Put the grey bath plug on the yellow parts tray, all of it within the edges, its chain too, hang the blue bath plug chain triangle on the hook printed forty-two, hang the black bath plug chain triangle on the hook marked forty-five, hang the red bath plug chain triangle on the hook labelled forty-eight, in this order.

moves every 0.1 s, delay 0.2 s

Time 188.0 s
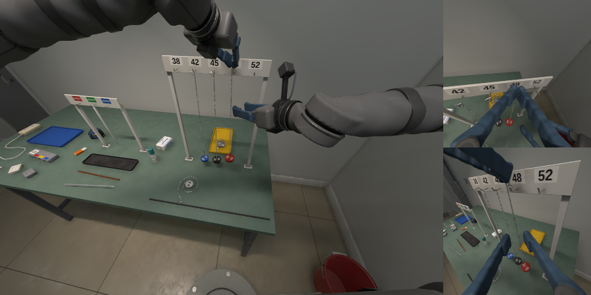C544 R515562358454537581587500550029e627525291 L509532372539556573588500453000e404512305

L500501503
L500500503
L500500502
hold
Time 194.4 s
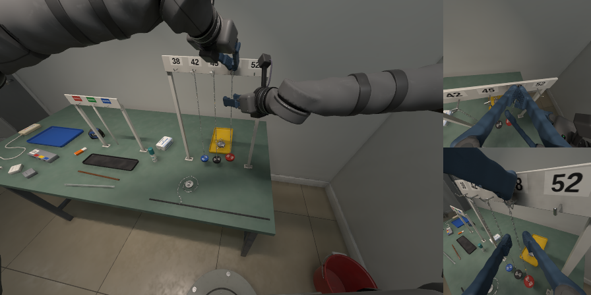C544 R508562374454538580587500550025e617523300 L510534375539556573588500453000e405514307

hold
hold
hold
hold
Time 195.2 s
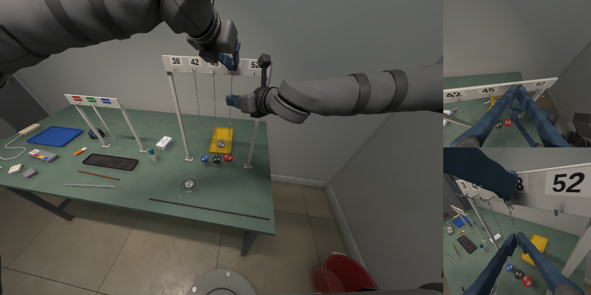C544 R507562374453538580586500550001e617524300 L510534375539556573588500453000e405514307

hold
hold
hold
hold
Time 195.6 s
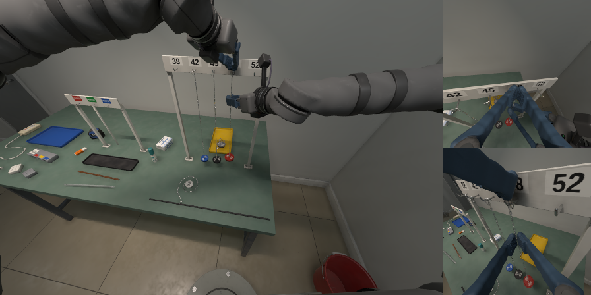C544 R507562374453538580586500550001e617524300 L510534375539556573588500453000e405514307

hold
hold
hold
L500500500500500500510
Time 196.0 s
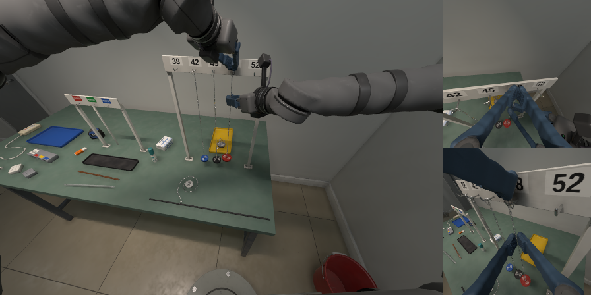C544 R507562374453538580586500550001e617524300 L510534375539556573588500453000e405514307

L500500500500500500508
hold
hold
hold
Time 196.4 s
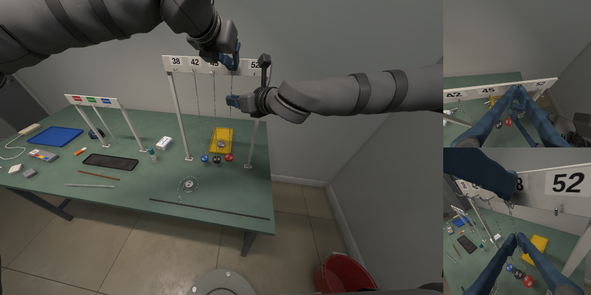C544 R507562374453538580586500550001e617524300 L510534375539556573588500453000e405514307

hold
hold
R500502500 L500499499
R500504500 L500497499
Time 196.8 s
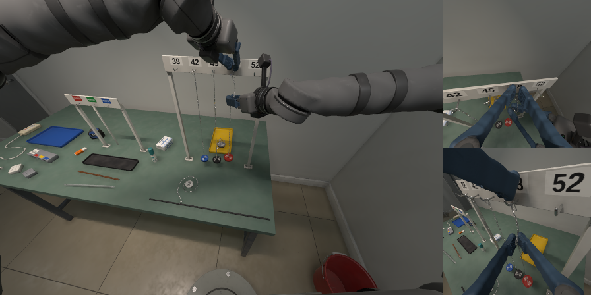C544 R507562374453538580586500550001e617524300 L510534375539556573588500453006e405514307

R501507500 L499494497
R501508500 L497493494
R500509500 L494492490
R500509500 L489493484
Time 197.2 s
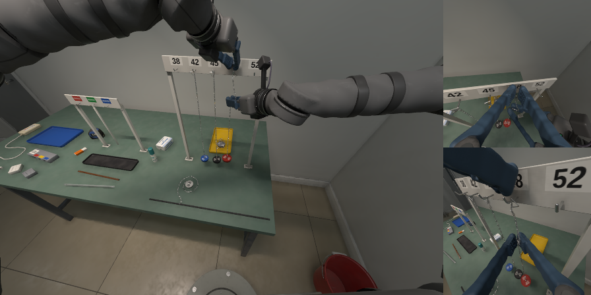C544 R507563374453538580586500550001e617524300 L510533374539556573588500453006e405514307

R500510500 L485494478
R500511499 L482496475
R500511500e502520506 L481497474
R499509500e504534508 L484498478
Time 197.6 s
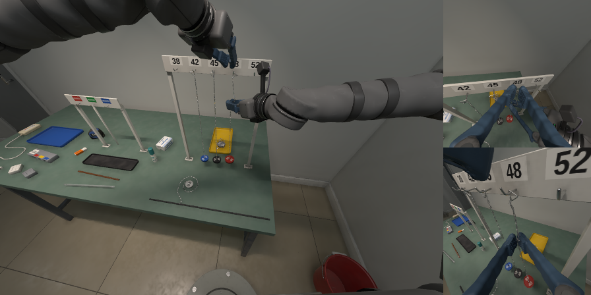C544 R507566374453538580586500550001e617527301 L506531369539556573588500453006e401512304

R500508500e506546509 L488498483
R501506501e506543507 L492499490
R502505501e504530504
R501503501500500500500e502515502 L498500498
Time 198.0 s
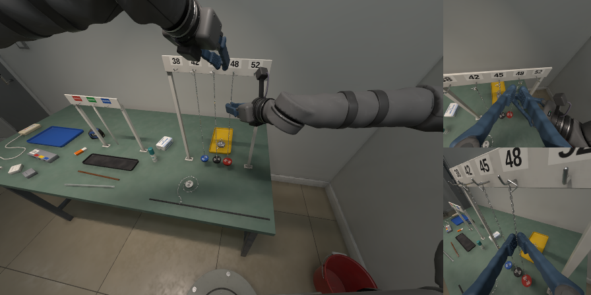C544 R507569374453538580586500550001e618535303 L501530362539556573588500453006e395512300

hold
hold
hold
hold
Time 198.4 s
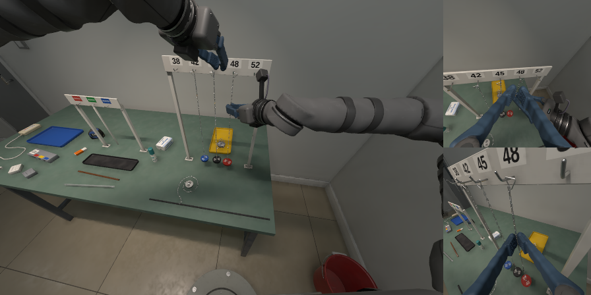C544 R508570375453538580586500550001e619543304 L500530361539556573588500453006e394512299

hold
hold
hold
hold
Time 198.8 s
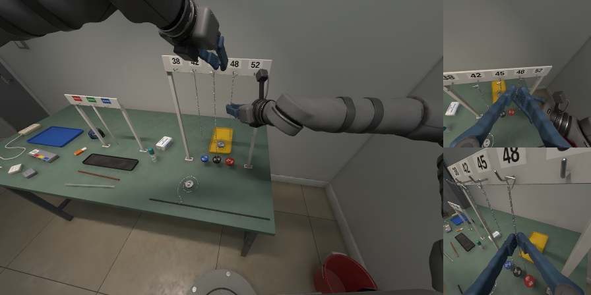C544 R508570375453538580586500550001e619543304 L500530361539556573588500453006e394512299

hold
hold
hold
hold
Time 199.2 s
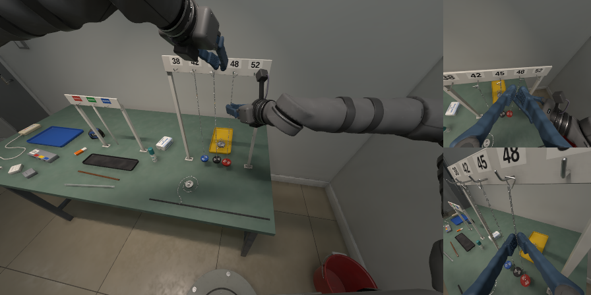C544 R508570375453538580586500550001e619543304 L500530361539556573588500453006e394512300

hold
hold
hold
hold
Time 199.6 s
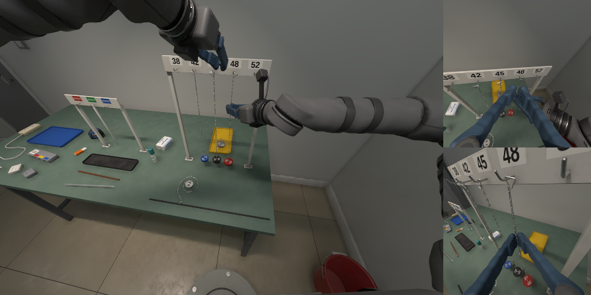C544 R508570374453538580586500550001e619543304 L500530361539556573588500453006e394512300

hold
hold
hold
hold
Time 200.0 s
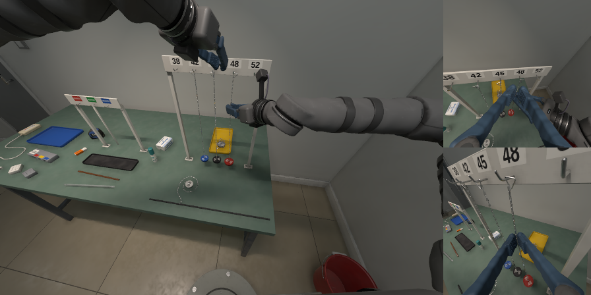C544 R508570374453538580586500550001e619543304 L500530361539556573588500453006e394512300

hold
hold
hold
hold
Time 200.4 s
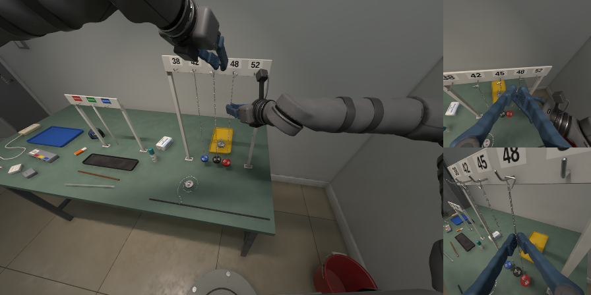C544 R508570374453538580586500550001e619543304 L500530361539556573588500453006e394512300

hold
hold
hold
hold
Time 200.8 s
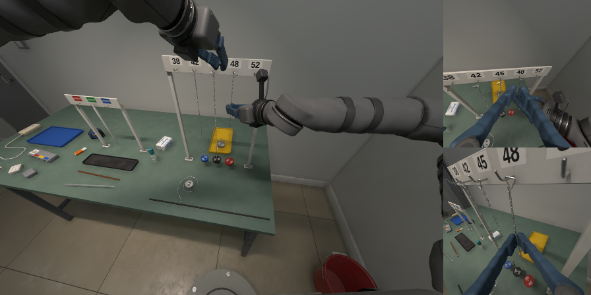C544 R508570374453538580586500550001e619543304 L500530361539556573588500453006e394512300

R500501500500500500524
hold
hold
hold
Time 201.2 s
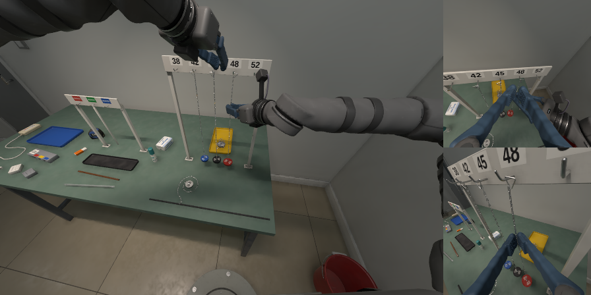C544 R508570374453538580586500550001e619543304 L500530361539556573588500453006e394512300

hold
R500499500
R501499498 L498500499500500500521
R503499495 L493501498
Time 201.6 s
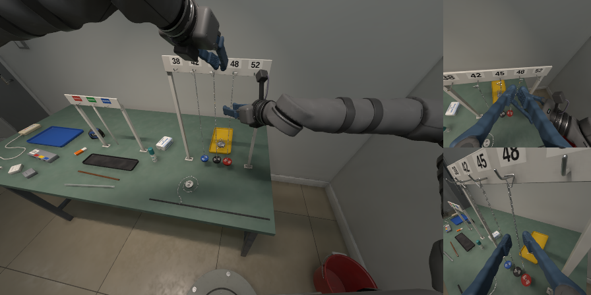C544 R508571374453538580586500550026e619543304 L500530361539556573588500453006e394512299

R506498490500500500509e507504494 L483502494500500500540e484502490
R511497482e512506490 L472504490500500500540e473506484
R517498476500500500540 L459505486500500500540e463511477
R523498472500500500540 L450507483500500500540e455517471
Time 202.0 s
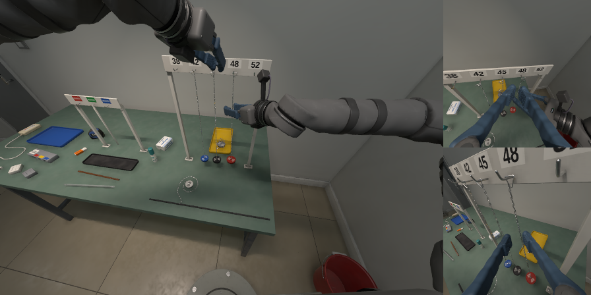C544 R509570373453538580586500550026e620543303 L497531360539556573588500453017e392512298

R528498473500500500540 L446507482
R531498477500500500528 L448508482
R529499483 L456506485
R524500489 L468505489
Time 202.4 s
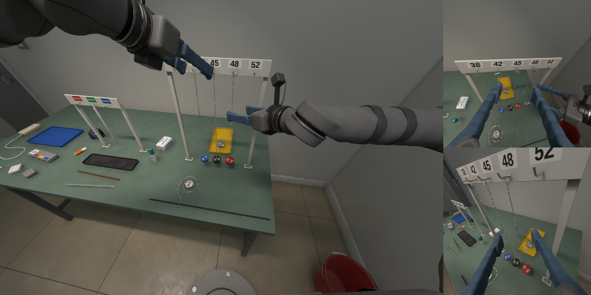C544 R516569364453538580586500550066e627545297 L481533355539556573588500453070e379517290

R516500493 L480503493
hold
hold
hold
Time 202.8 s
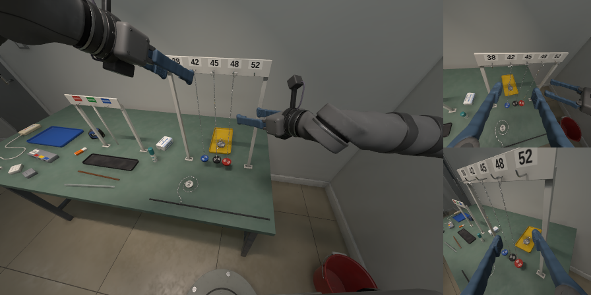C544 R524569360453538580586500550069e635546288 L471534352539556573588500452070e369522282

hold
hold
hold
hold
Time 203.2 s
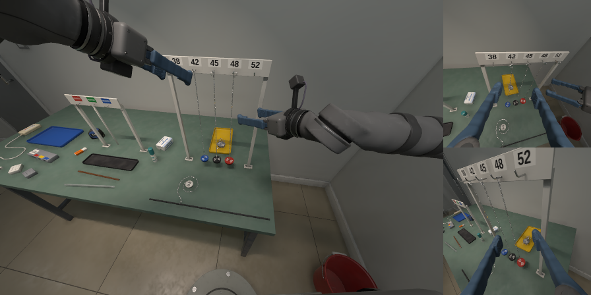C544 R524569360453538580586500550069e635546287 L471534351539556573588500453070e368522281

hold
hold
hold
hold
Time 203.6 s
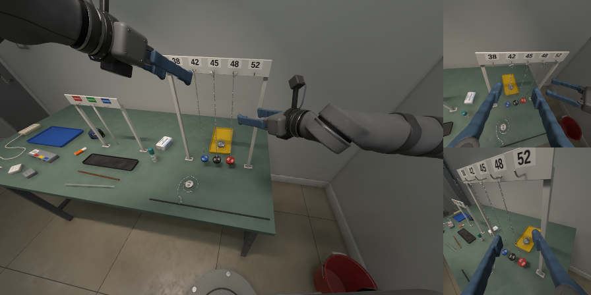C544 R524569360453538580586500550069e635546287 L471534351539556573588500453070e368522281

hold
hold
hold
hold
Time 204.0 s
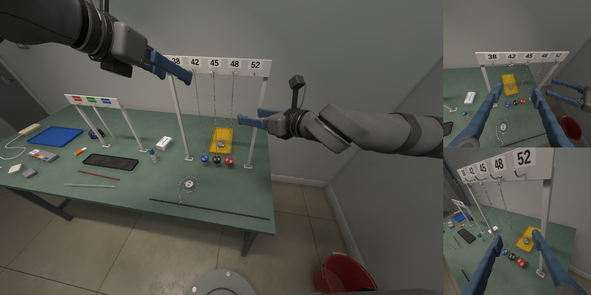C544 R524569360453538580586500550069e635546287 L471534351539556573588500453070e368522281

hold
hold
hold
hold
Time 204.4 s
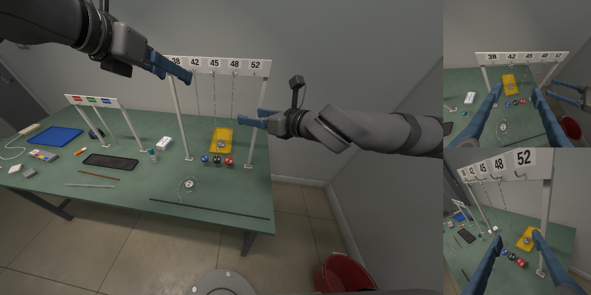C544 R524569360453538580586500550069e635546287 L471534351539556573588500453070e368522281

hold
hold
hold
hold
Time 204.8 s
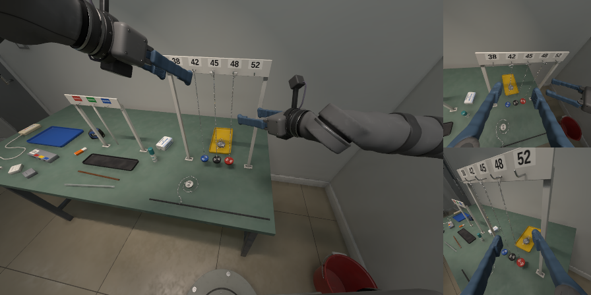C544 R524569360453538580586500550069e635546287 L471534351539556573588500453070e368522281

done
